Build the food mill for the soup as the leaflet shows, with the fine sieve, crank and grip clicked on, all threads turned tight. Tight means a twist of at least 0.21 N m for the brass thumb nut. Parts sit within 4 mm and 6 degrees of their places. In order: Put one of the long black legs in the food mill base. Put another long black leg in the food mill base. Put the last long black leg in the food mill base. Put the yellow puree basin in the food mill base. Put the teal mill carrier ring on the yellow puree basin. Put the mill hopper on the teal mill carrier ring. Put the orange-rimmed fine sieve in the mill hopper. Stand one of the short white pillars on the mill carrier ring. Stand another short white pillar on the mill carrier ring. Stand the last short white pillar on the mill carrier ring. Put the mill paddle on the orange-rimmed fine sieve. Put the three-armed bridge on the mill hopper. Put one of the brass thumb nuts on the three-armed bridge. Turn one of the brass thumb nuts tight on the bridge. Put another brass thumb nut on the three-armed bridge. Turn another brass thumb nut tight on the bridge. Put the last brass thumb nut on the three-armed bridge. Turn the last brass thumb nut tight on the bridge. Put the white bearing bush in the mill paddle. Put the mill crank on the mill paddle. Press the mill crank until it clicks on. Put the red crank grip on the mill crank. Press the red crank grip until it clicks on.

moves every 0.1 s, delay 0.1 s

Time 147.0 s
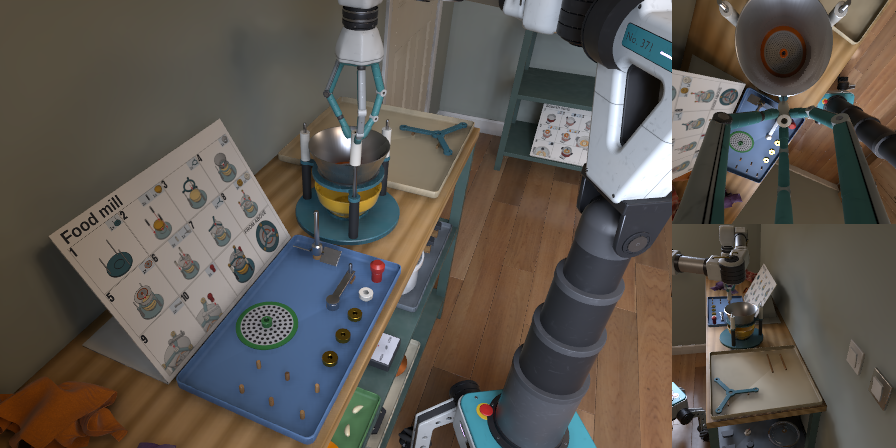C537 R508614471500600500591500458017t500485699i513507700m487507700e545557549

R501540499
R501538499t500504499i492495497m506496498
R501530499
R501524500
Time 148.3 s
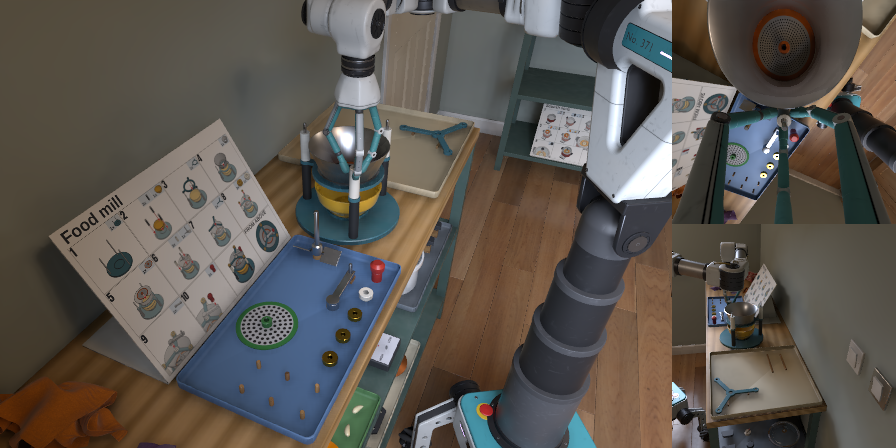C537 R507632471500600500591500458023t500482699i515509700m484508700e547564550

hold
hold
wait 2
R501490499
R501480499e502489503
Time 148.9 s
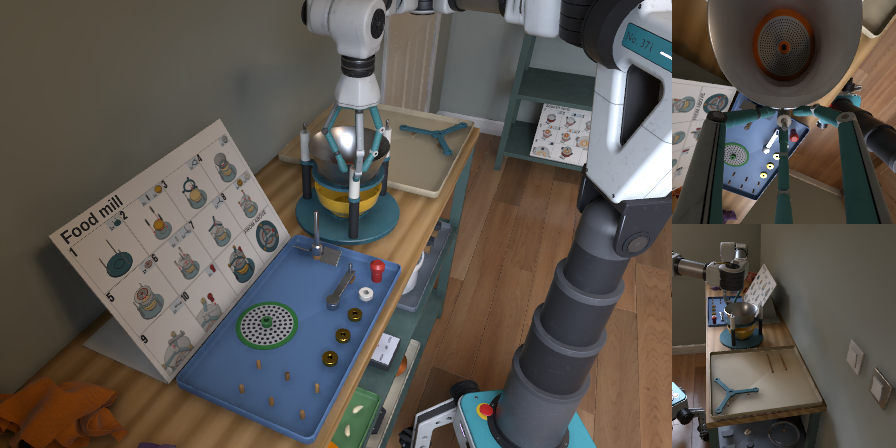C537 R507632471500600500591500458032t500478699i519511700m480511700e547564550

R499465497e499485501
R495457494500498500500
R483465485500494500500
R470482475500491500500
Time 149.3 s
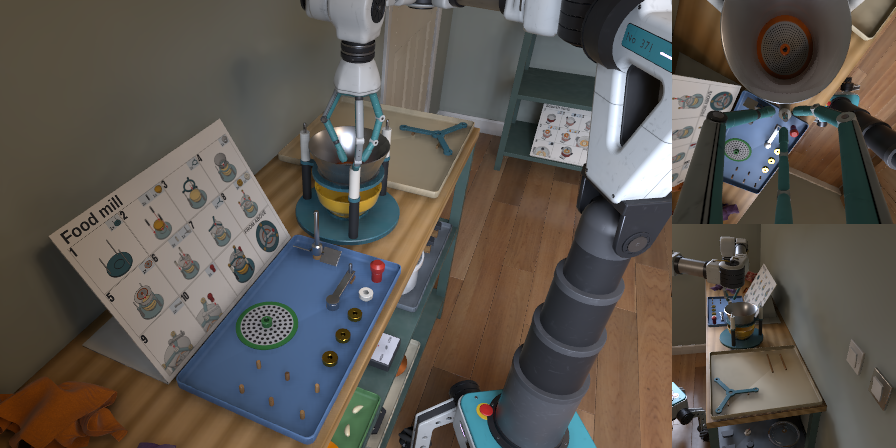C537 R507624471500600500591500459032t500478699i519511700m480511700e546560549

R462505469500488500500
R460523467500488500500
R465536472500489500500
R473541478500492501500i499499500m502500500
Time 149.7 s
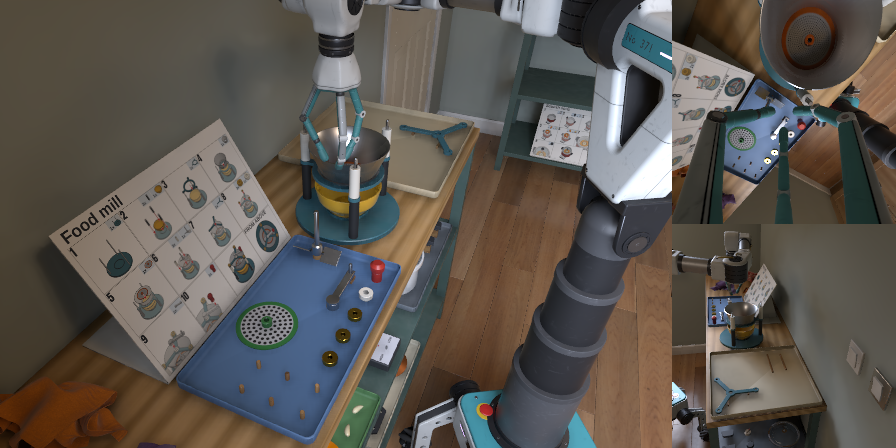C537 R496623463501600500595499469032t500478699i519511700m480511700e537560541

R482540485500494501500t500505499i493496498m507497498
R490537490t500502500i499499500m502499500
R495529494
R498521497500499501500
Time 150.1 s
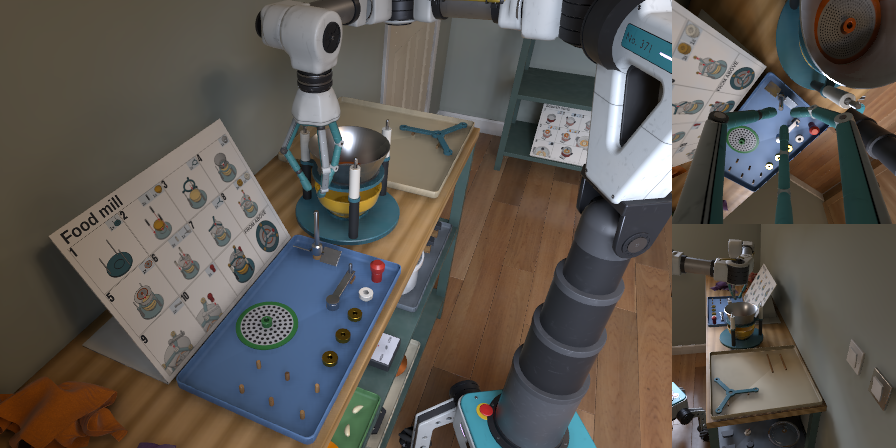C537 R489635457501600500597499477024t500481699i515509699m485509699e532566534

R500512499t500499500
R501506499
hold
hold
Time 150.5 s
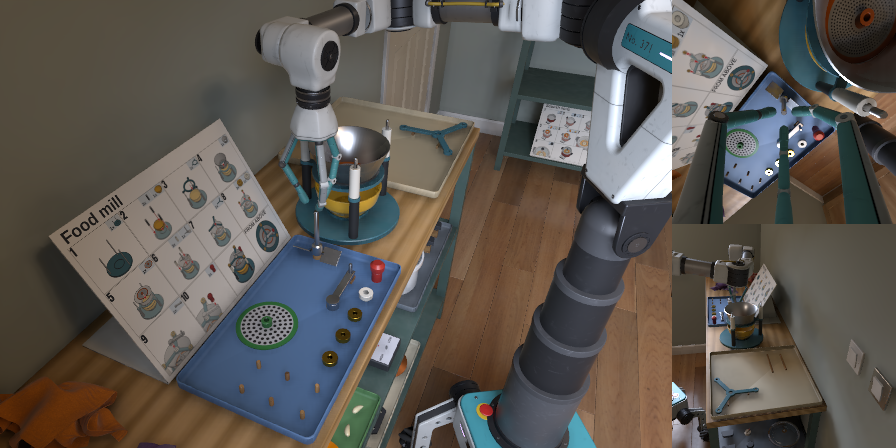C537 R488641457500600500597500477028t500480699i518510700m483510700e532568534

hold
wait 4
R501508499
R501519499
R501531499
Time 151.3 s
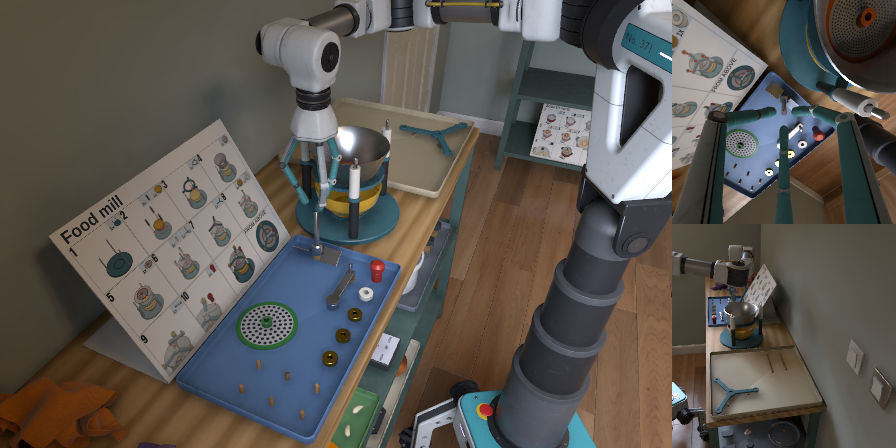C537 R488642457500600500597500477028t500479699i518510700m483510700e532568534

R501538499
R502541499
R502539499
R502532499
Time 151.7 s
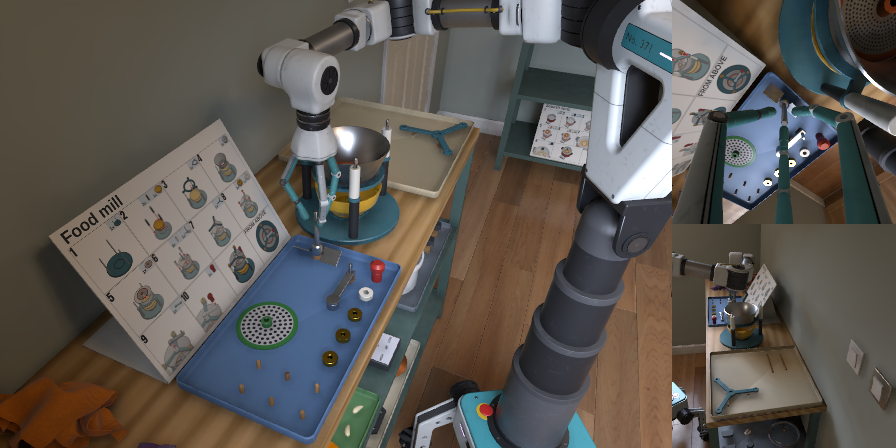C537 R488652457500600500597500477028t500479699i518510700m483510700e532573533

R502524499e502506500
Re501503500
R501506499
hold
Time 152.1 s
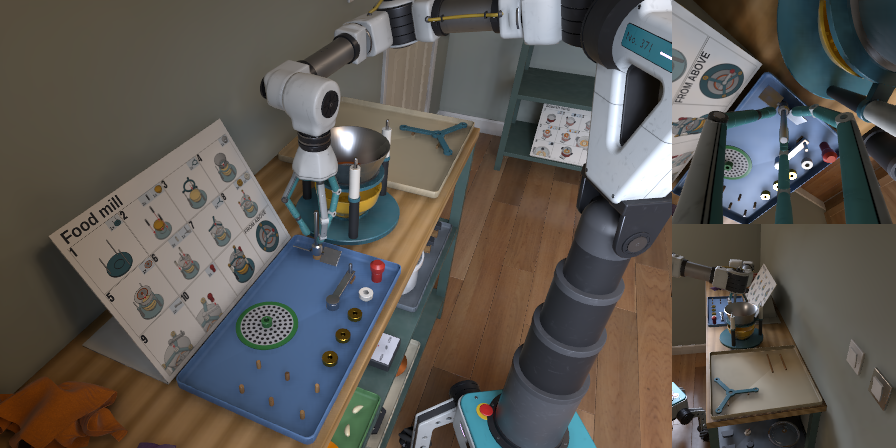C537 R488661457500600500597500477028t500479699i518510700m483510700e533576532

Rt500502500i497498500m503498500
Rt500505500i495497500m505497500
Ri495497500m505497500
Rt500505500i495497500m505497500
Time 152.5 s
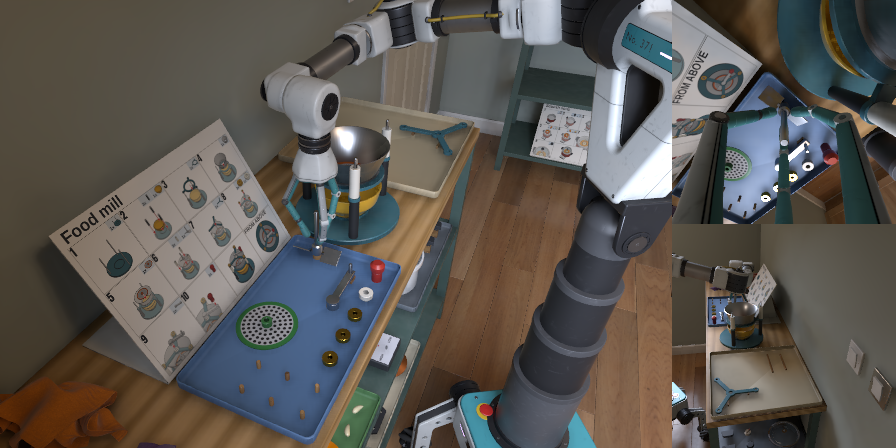C537 R488662457500600500597500477022t500482699i515508700m485508700e533576532

Rt500504500i495497500m505497500
Rt500504500i495497500m505497500
Rt500504500i495497500m505497500
Rt500504500i499500499m501500499
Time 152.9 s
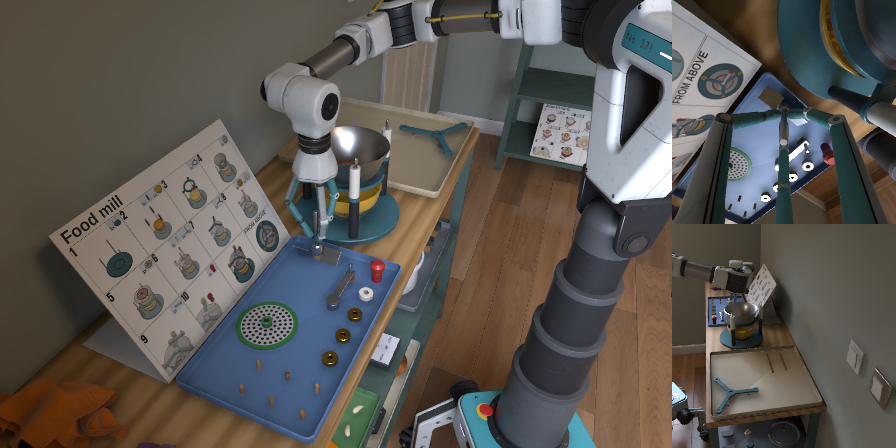C537 R488662457500600500597500477009t500488699i509505700m491505700e533576532

Rt500501499i496498498m504498498
Rt500503499i493496497m508496497
hold
Rm506497498
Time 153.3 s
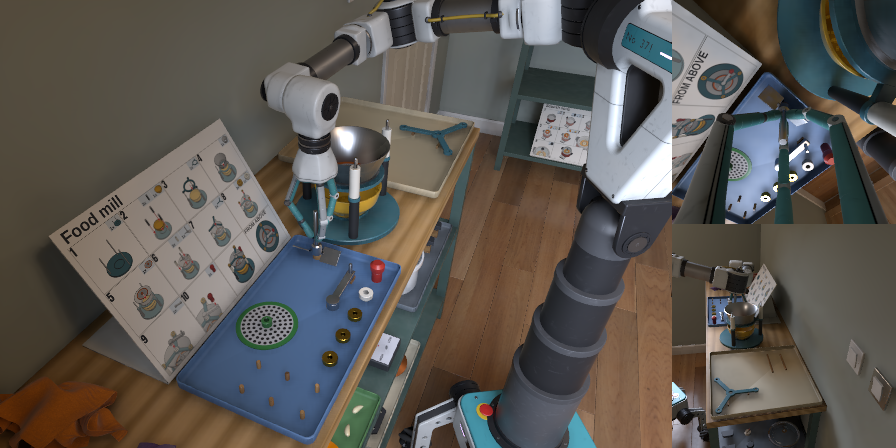C537 R488662457500600500597500477007t500489699i508504700m492504700e533576532

Rt500504499
Ri494497498
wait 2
R501488499
R501475499
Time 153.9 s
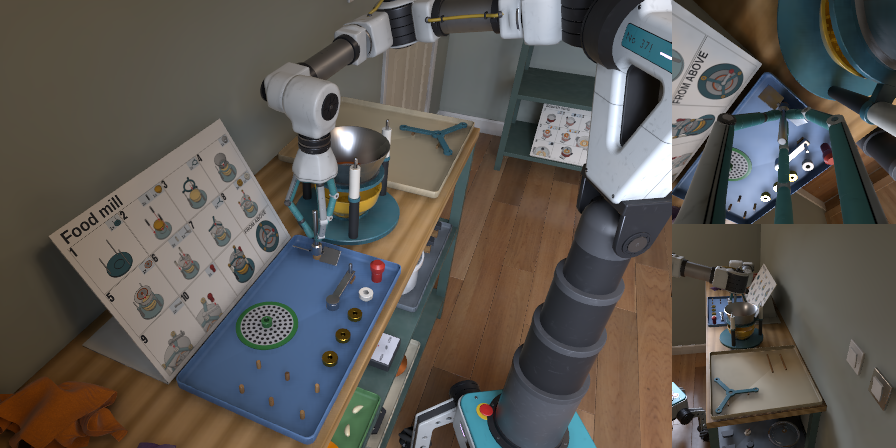C537 R488662457500600500597500477006t500489700i508504700m493504700e533576532

R501457499
R501442499
R501431499
R502425499500501500500
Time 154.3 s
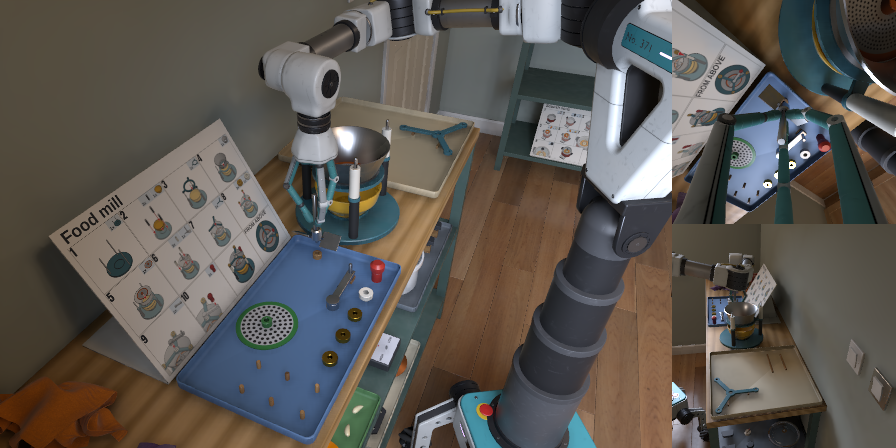C537 R488650457500600500597500477006t500489700i508504700m493504700e533572533

R504423502500504500500
R505424507500509500500
R509426517500519500500e509470514
R513431527500530499500e516471521
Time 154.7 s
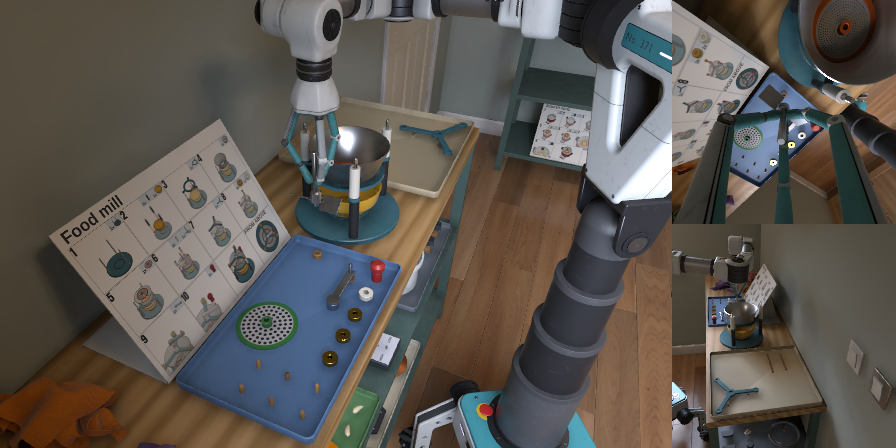C537 R488626458500600499596500472006t500489700i508504700m493504700e532564535

R518440539500543499500
R522451549500552499500
R525463555501559499500
R526473558501563500500
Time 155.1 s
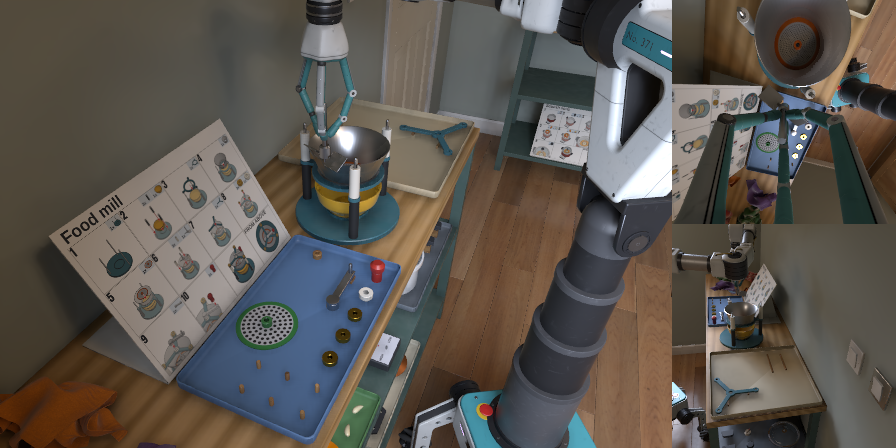C537 R493608470500600499574500433006t500489700i508504700m493504700e538555542

R527485558501565499500
R526498557500564500500
R523518549500555499500
R519535539500545500500
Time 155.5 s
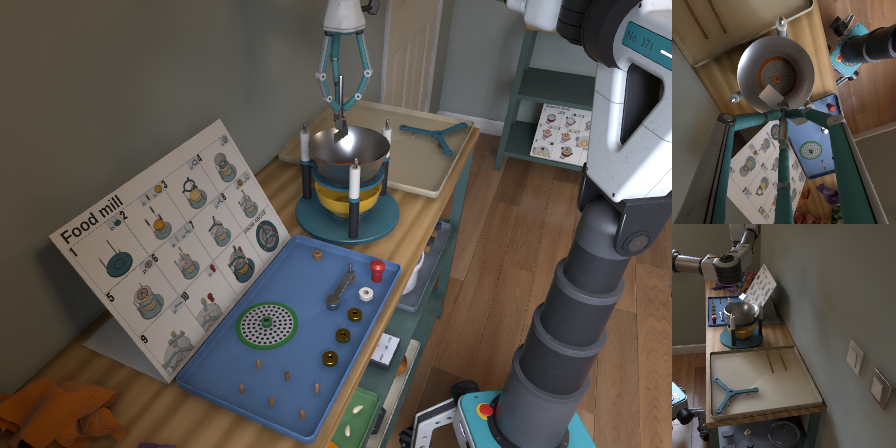C537 R501604489500600499514499401006t500489700i508504700m493504700e553554555

R513544526501530499500
R508544514501518500500t500504498i493498498
R504536506
R503526501
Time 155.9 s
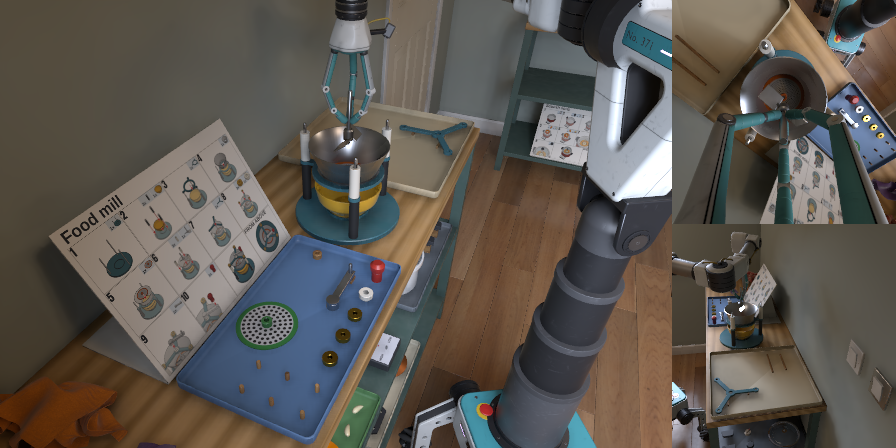C537 R505618498500600500481500402006t500489699i508504700m492504700e564557561

R502515499500501500500
hold
hold
R501499499
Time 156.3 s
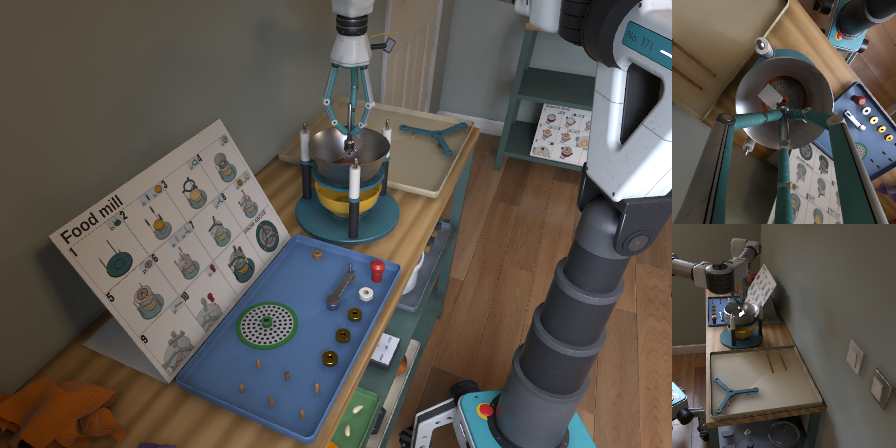C537 R505623498500600500480500402006t500490699i508505700m492504700e566558562

hold
hold
hold
hold
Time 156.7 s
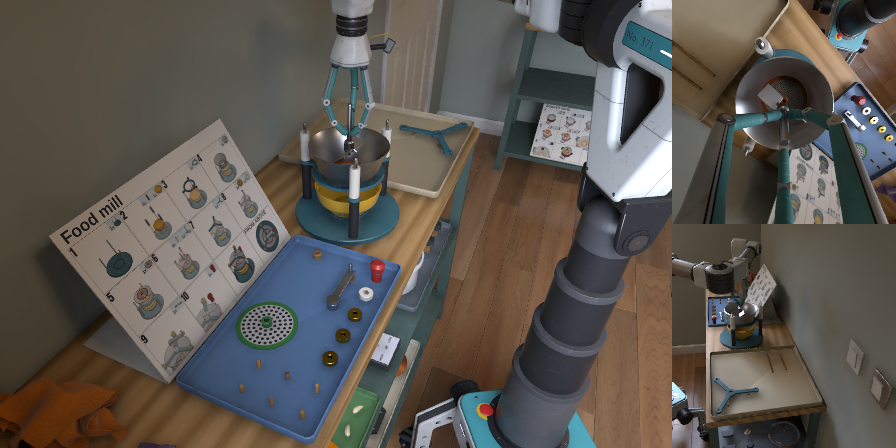C537 R505623498500600500480500402006t500490699i508505700m492504700e566558562

hold
R501505498500499500500
R501512498500498500500
R501518497500497500500i494496498
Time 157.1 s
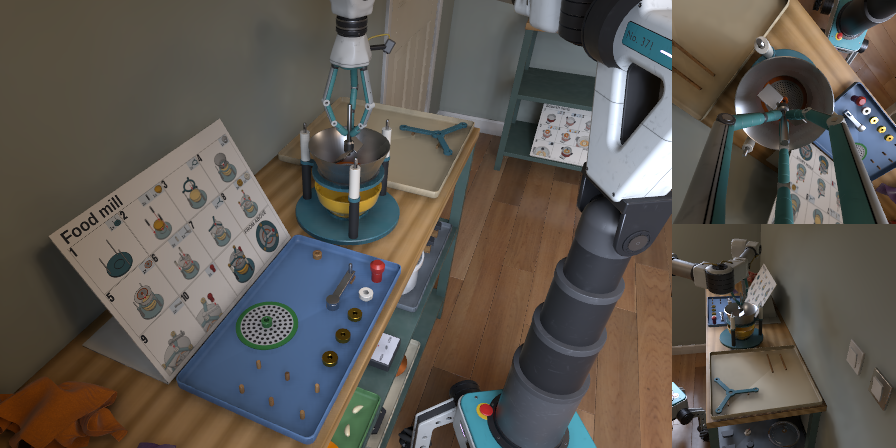C537 R505624498500600500480500402006t500490699i508505700m492504700e566558562

R501520497500496500500
R501518497
R501514498
R501511499
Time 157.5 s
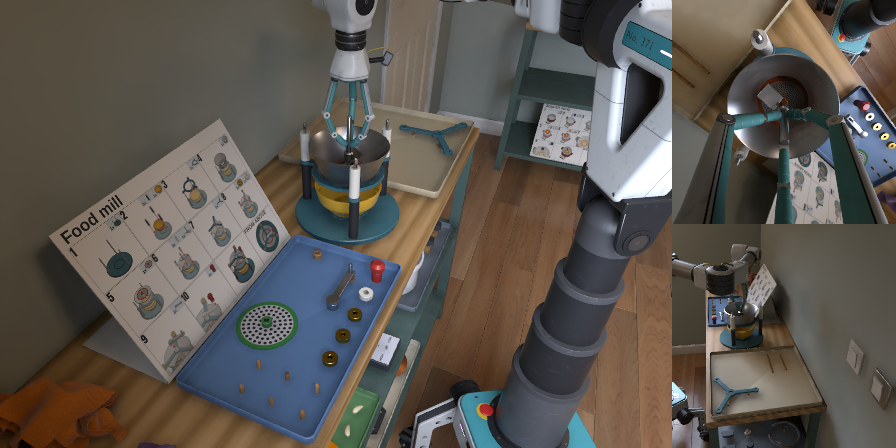C537 R505630497500600500484500401006t500489699i508504700m492504700e565560562

R501508499
R502505499
hold
hold
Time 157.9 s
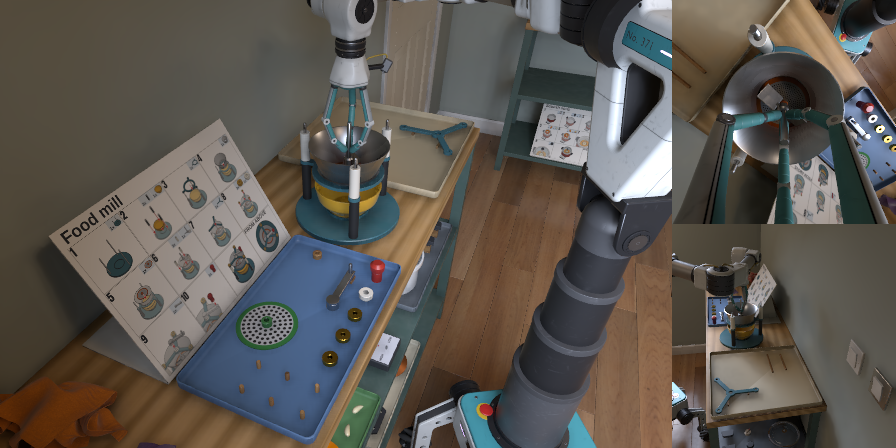C537 R505634497500600500484500401006t500489699i508504700m492504700e566561562

hold
hold
R501501499e503497502
R501503499
R501504499
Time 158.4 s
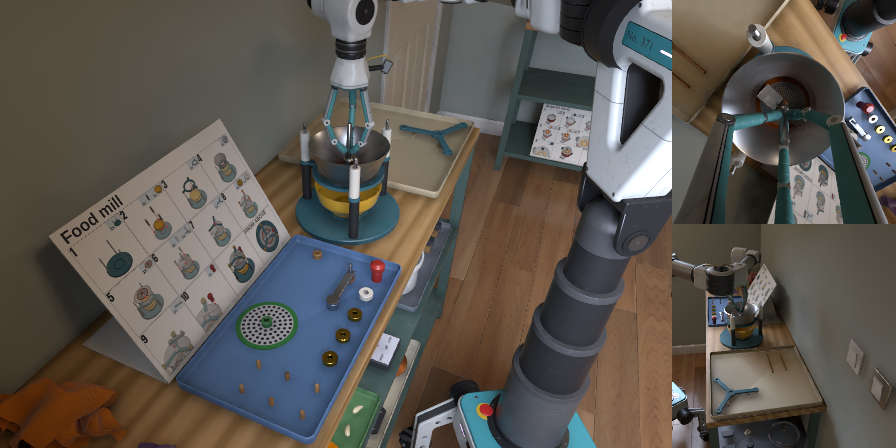C537 R505634497500600500484500401006t500489699i508504700m492504700e566560562

R501504499t500502499i495498498m505498498
R501503499t500501500i498499500m502499500
Rt500499500i501500500m499500500
Rt500499500i501501500m499501500
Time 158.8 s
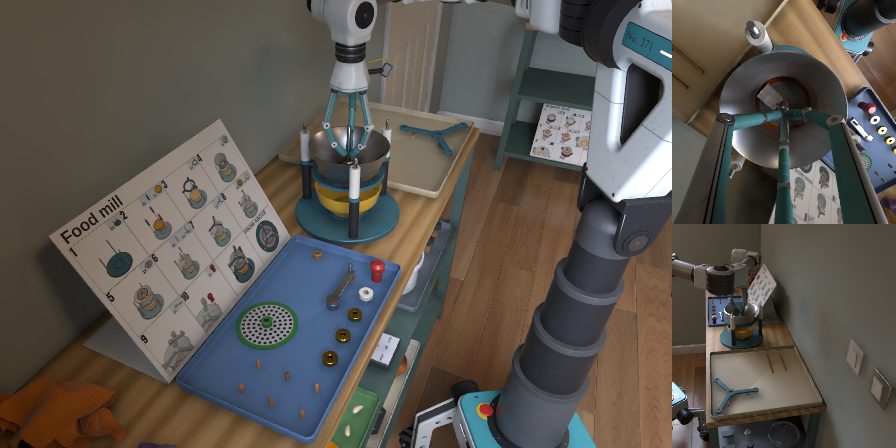C537 R505636498500600500484500401007t500489699i508504700m492504700e566560562

Rt500498500i502501500m498501500
Rt500498500i502501500m498501500
Rt500494500i506504500m494504500
Rt500492500i508505499m492505499
Rt500495500
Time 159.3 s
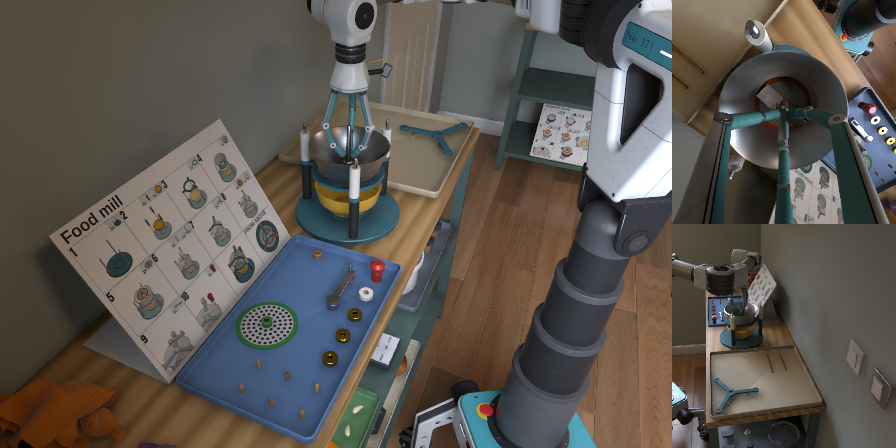C537 R505636498500600500484500401015t500485699i512506700m488506700e566560562

hold
hold
hold
hold
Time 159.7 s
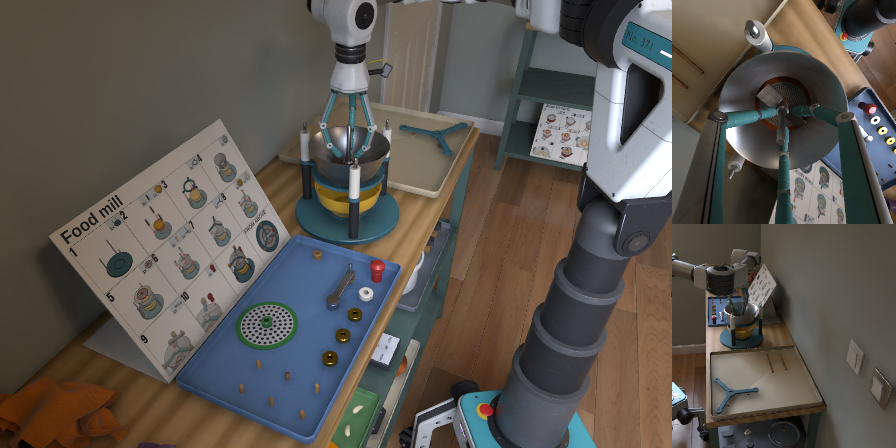C537 R505636497500600500484500401029t500480699i518510699m482510699e566560562

hold
R501488499
R501475499
R501458499
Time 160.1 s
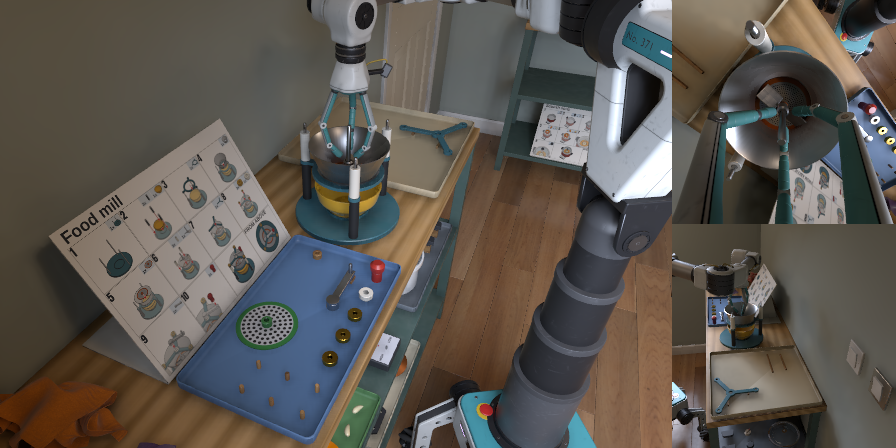C537 R505636498500600500484500401029t500480699i518510699m482510699e566560562

R503445500
R508440507
R515443517500499500500t500496500i503502500m497502500
R526464532500497500500t500491500i507504500m492505500
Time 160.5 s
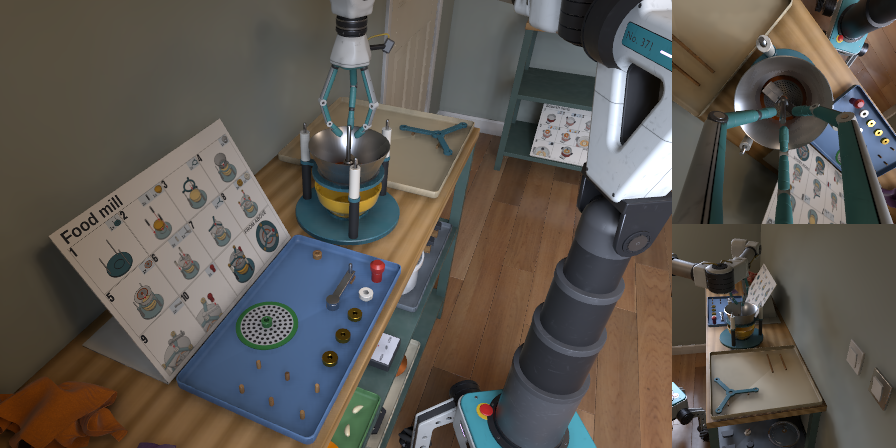C537 R505621498500600500484500401029t500480699i518510699m482510699e566557562

R536488544500496500500t500488500i510506500m490506500
R542508552500496500500
R544518555500496500500
R545521556501496500500
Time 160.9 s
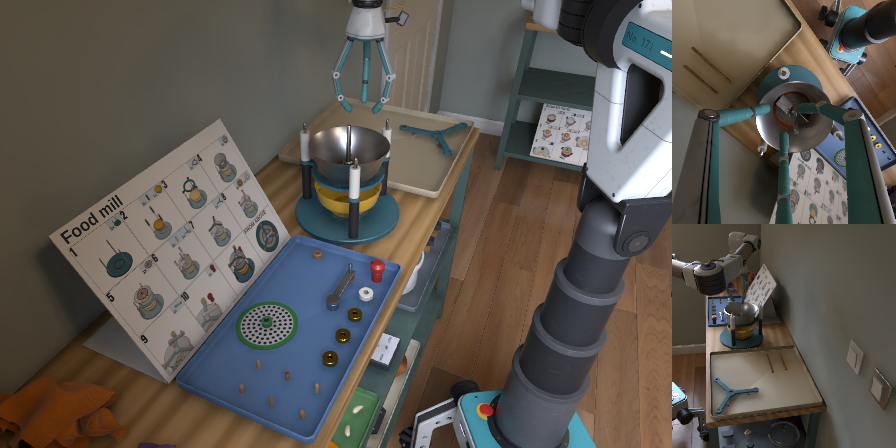C537 R514614510500600499487499401052t500468699i528516699m472516699e580555568

R545522556501495500500e580492509
R545522556501495500500e579494504
R544522556500495500500
R544523556500496500500
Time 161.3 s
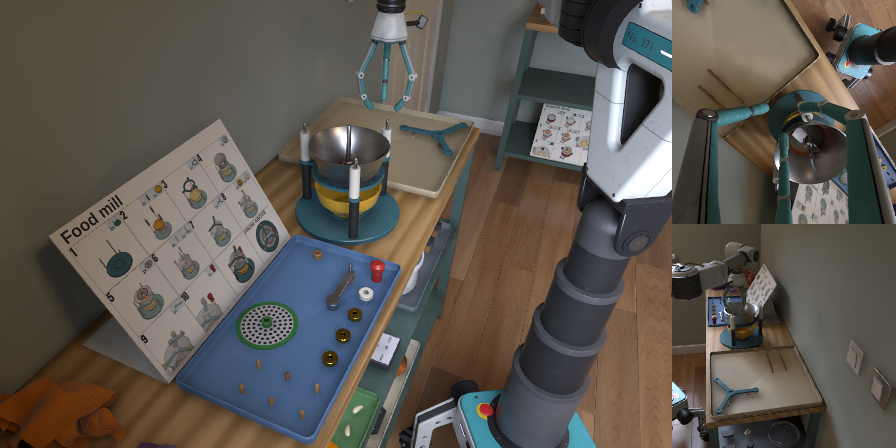C537 R528621528500600500492500400054t500467699i529517699m471517699e605552572

R545523557500496500500
R545523557500496500500
R545522557501496500500e559495486
R545522556501495500500
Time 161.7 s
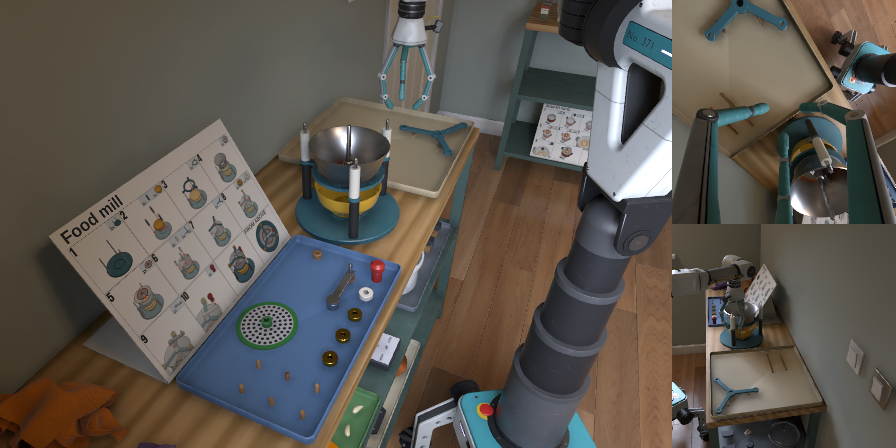C537 R541629546500600499497499400054t500467699i529517699m471517699e627549570

R544522556501495500500
R544523556500495500500
R544522557501496500500e535500485
R544522557501496500500e531503486
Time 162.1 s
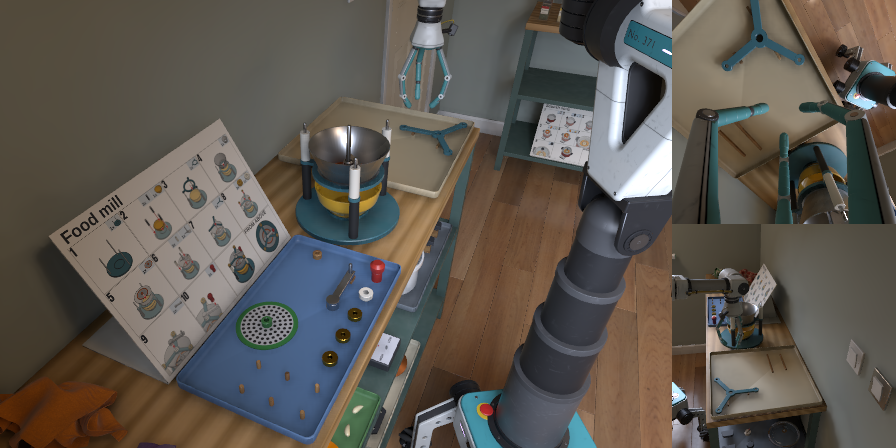C537 R555636564500600499502499400054t500467699i529517699m471517699e643548565

R544523556501496500500e525505488
R541527552501496500500e518506491
R536532546501496500500e510510495
R527536535e505512498
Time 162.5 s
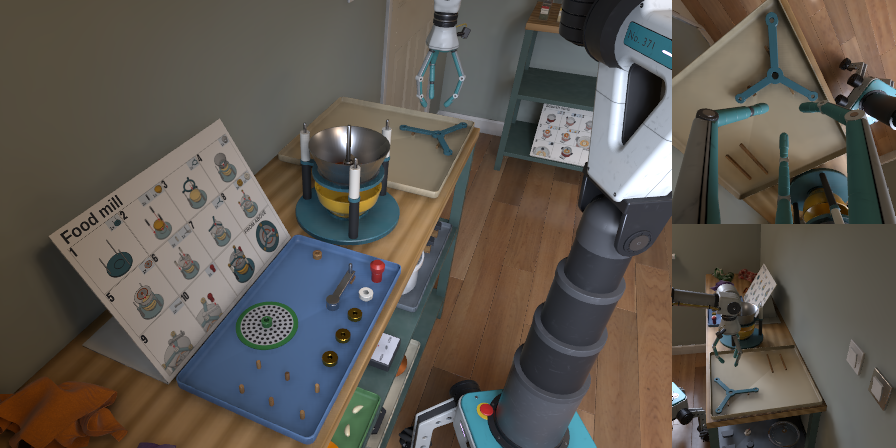C537 R568644582500600499506499400054t500467699i529517699m471517699e653549560

R518536523e497514502
R510531512e493512504
R504524505e493510504
R501514501
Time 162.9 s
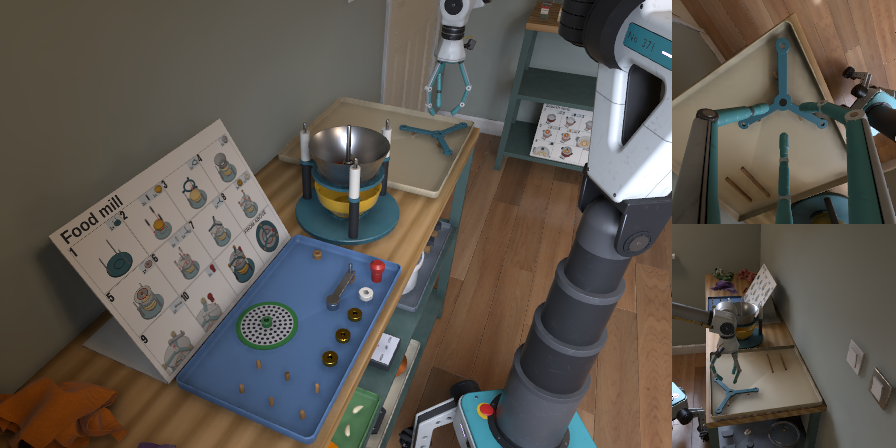C537 R575655592500600500509500400054t500467699i529517699m471517699e654552560

hold
R500502499
hold
hold
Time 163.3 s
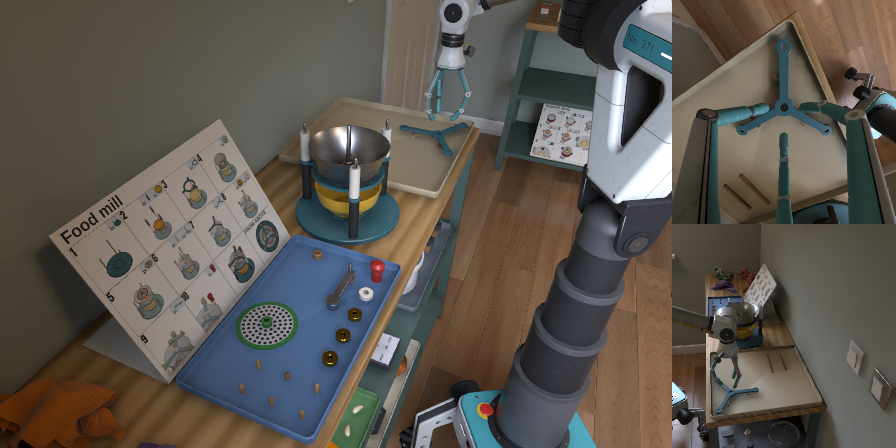C537 R576659592499600500509500400054t500467699i529517699m471517699e654553560

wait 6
R499499498
hold
hold
R499509498
R498520498
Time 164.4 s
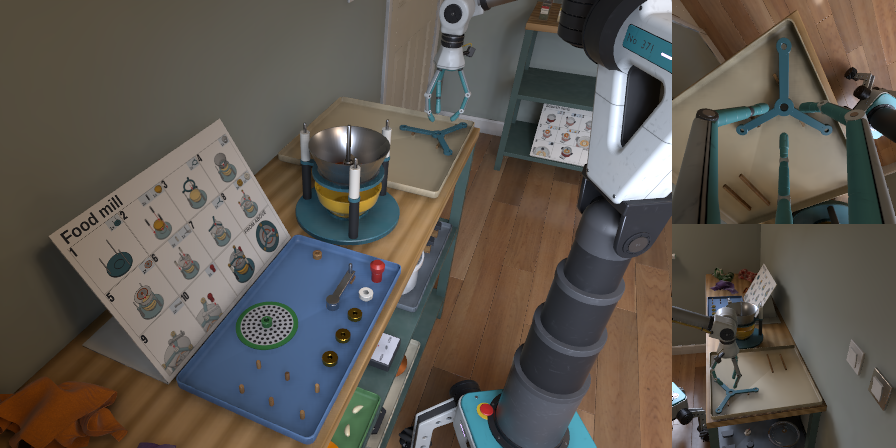C537 R575659592499600500509500400054t500467699i529517699m471517699e653553560

R498531498
R498536498e486516508
R499532498
R500524498500500500500
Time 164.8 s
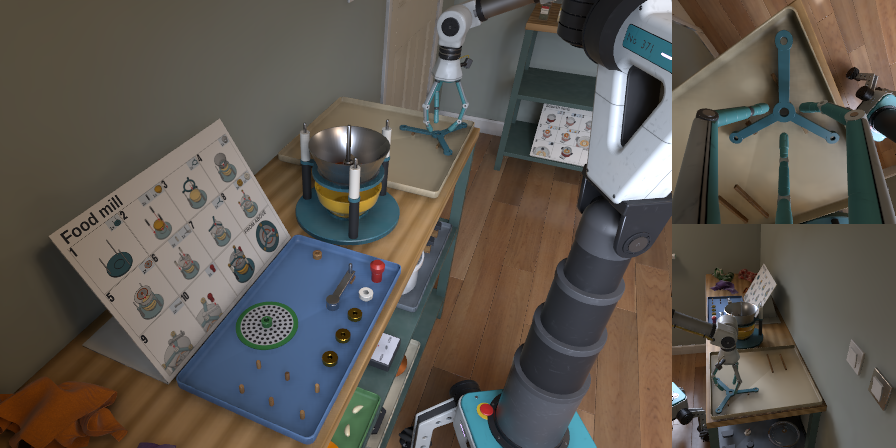C537 R575669592500600500509500400054t500467699i529517699m471517699e651555562

R500514498
R500507499
hold
Rt500502500i498499500m502499500
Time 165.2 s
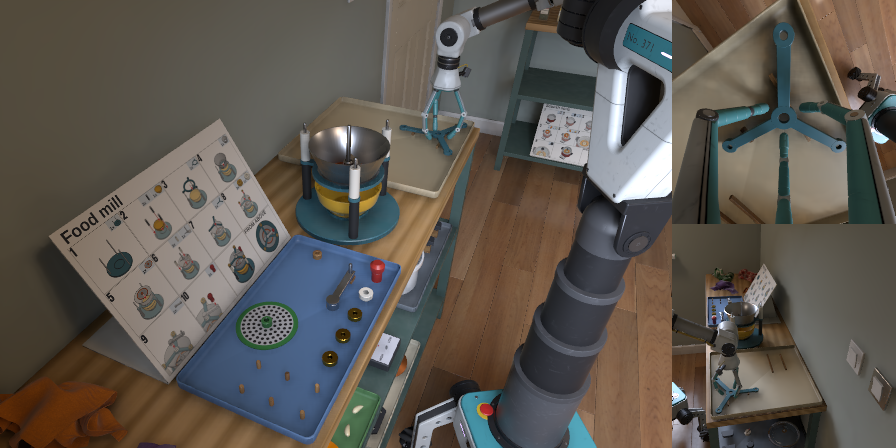C537 R575674592500600500509500400054t500467699i529517699m471517699e649558562

Rt500508500i493496500m507496500
Rt500511500i490494500m510494500
Rt500501500i498499500m502499500
Rt500504499i493496498m507496498
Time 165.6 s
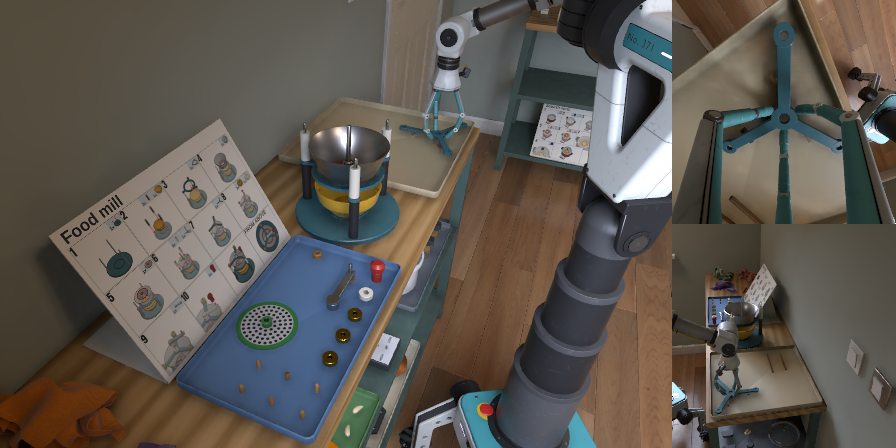C537 R575674592500600500509500400037t500476699i522513700m479512699e649558562

Rt500506498i490494497m509495497
Rt500509498i488493497m511494497
Rt500508498
Rm510494497
Rt500508498
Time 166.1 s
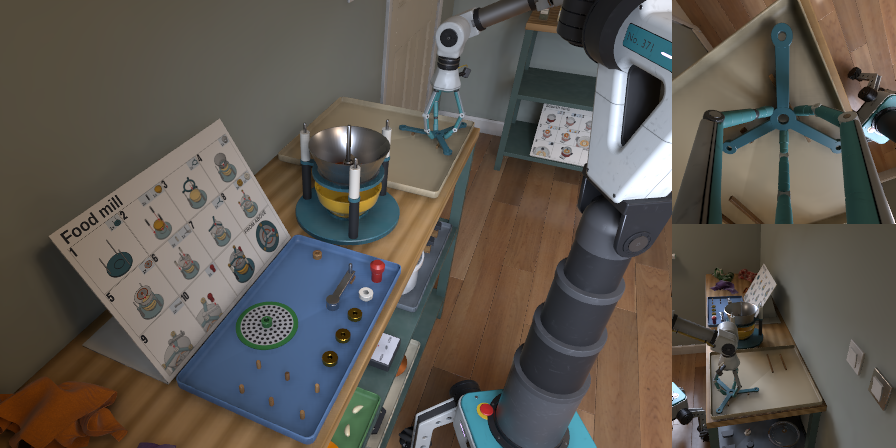C537 R575674592500600500509500400034t500476699i520512699m480511699e649558562

Rm510494497
Rt500509498i489493497
Rm511494497
hold
Ri489493496m511493497
R500497498
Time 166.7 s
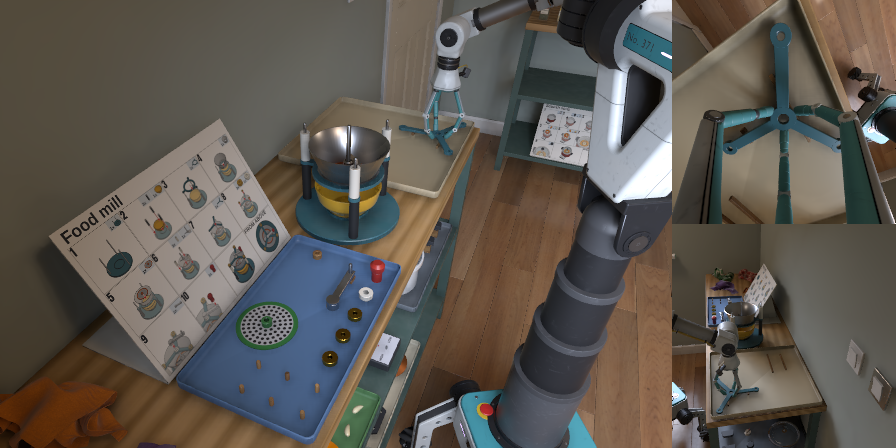C537 R575674592500600500509500400033t500476699i520512699m481512699e649558562

R500488498
R500477498
R498460497e508491496
R496446494e510487495
R492436488t500510498i488493496m511492496e509485495
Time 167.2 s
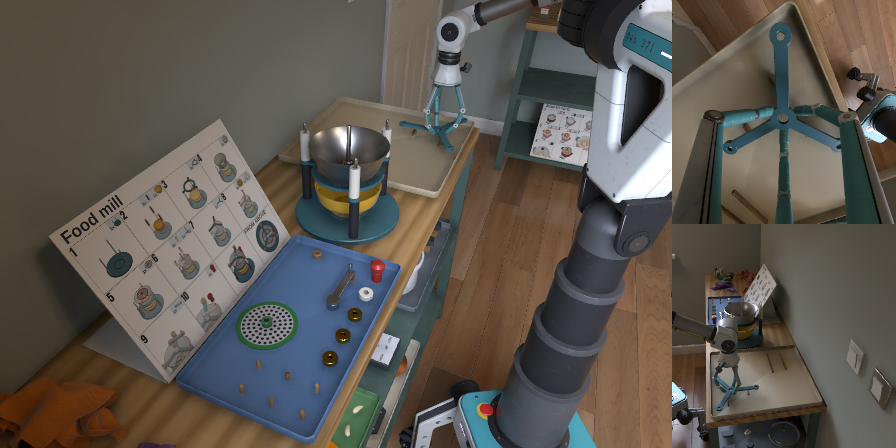C537 R575669592500600500509500400033t500476699i520512699m481511699e650556562

R488433482e507483496
R482434475e500485499
R476438468i488492496m512492496e494486502
R471445460e489489505
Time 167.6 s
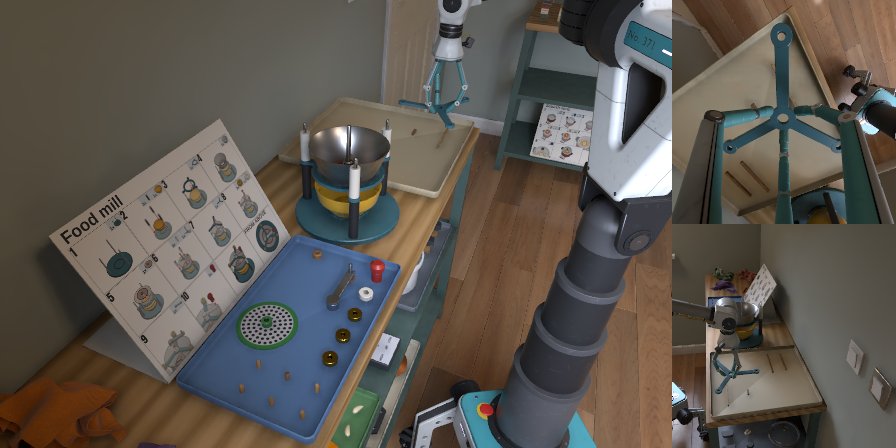C537 R572649588499600500509500400033t500476699i520512699m481511699e654550560

R466453454e481492509
R462461449e475496512
R460468445e467499515
R459475443e462501516
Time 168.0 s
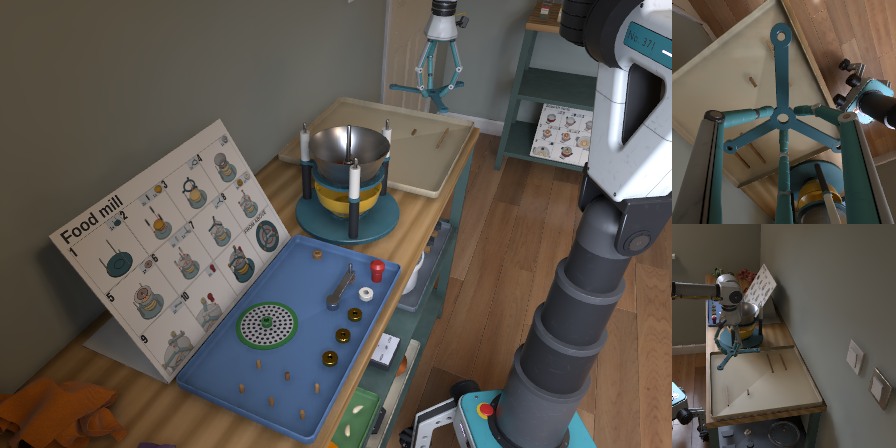C537 R562634575499600500509500400033t500476699i520512699m481511699e650547561

R458478442e457503517
R457481441e453505517
R457481441
R457482441
